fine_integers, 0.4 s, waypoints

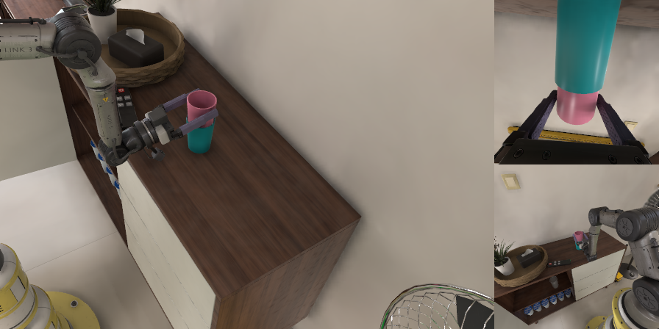R 577 -28 433, 97 -4 26, 5 100 0, 74. Camera 132 -703 1089, 47 51 -72, 81 -57 13
57750,-2765,43311,284,13120,-395,7366

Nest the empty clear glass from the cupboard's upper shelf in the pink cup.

56878,-2753,43247,334,13552,-359,8000
